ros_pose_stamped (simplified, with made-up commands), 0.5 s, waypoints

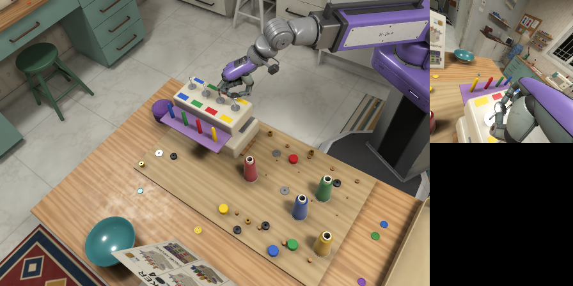R 696 -102 255, 15 8 -99, 89 -44 10, 4, tips 18 30 105, 18 65 105, 7 33 70, -8 29 64, -17 31 56. Base. Camera 984 562 1037, -17 -56 -81, -89 43 -11
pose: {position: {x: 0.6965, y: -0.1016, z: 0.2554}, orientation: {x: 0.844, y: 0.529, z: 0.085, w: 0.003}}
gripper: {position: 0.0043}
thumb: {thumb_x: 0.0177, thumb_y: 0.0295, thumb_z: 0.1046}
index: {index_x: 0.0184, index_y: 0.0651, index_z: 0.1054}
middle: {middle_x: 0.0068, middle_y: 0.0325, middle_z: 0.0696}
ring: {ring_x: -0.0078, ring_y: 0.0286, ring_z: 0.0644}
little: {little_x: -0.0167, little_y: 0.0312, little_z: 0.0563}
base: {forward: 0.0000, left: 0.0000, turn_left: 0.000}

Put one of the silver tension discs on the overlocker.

pose: {position: {x: 0.6962, y: -0.1015, z: 0.2435}, orientation: {x: 0.844, y: 0.529, z: 0.085, w: 0.003}}
gripper: {position: 0.0000}
thumb: {thumb_x: 0.0179, thumb_y: 0.0355, thumb_z: 0.1023}
index: {index_x: 0.0192, index_y: 0.0593, index_z: 0.1029}
middle: {middle_x: 0.0068, middle_y: 0.0327, middle_z: 0.0695}
ring: {ring_x: -0.0081, ring_y: 0.0286, ring_z: 0.0632}
little: {little_x: -0.0160, little_y: 0.0314, little_z: 0.0569}
